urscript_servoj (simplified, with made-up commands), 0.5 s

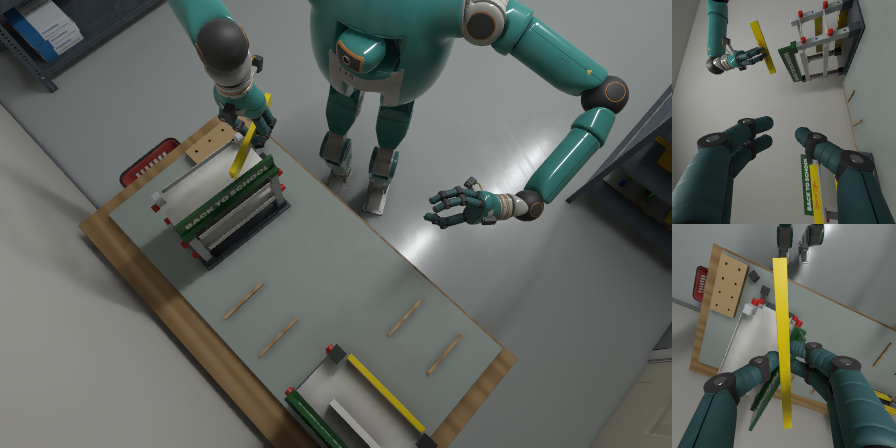R joints 130 51 -90 71 -58 101 137, 502 -132 335, -1 1 -100, 0 100 1, 6, tips 0 -12 145, 12 12 146, -12 11 146. L joints 28 82 -36 101 -155 -49 -144, 483 257 197, 44 -86 24, 34 -9 -94, 24, tips 0 21 146, 12 -20 147, -12 -20 147. Torso joints 473. Base. Camera 889 156 1092, -33 -9 -94, -31 95 1
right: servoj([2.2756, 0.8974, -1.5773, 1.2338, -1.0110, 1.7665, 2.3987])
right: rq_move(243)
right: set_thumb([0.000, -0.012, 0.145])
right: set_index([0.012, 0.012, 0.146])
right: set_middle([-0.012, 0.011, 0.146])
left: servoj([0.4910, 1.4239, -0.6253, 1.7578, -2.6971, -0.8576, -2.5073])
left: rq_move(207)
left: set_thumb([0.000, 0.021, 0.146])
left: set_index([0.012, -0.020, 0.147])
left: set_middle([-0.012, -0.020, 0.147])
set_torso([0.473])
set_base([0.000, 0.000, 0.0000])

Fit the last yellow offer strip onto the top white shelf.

right: servoj([2.2093, 1.0678, -1.7165, 1.2307, -1.0578, 1.6847, 2.5816])
right: rq_move(255)
right: set_thumb([0.000, 0.000, 0.139])
right: set_index([0.012, 0.003, 0.143])
right: set_middle([-0.012, 0.001, 0.142])
left: servoj([0.4894, 1.4294, -0.6197, 1.7626, -2.6930, -0.8571, -2.5092])
left: set_index([0.012, -0.019, 0.147])
set_torso([0.472])
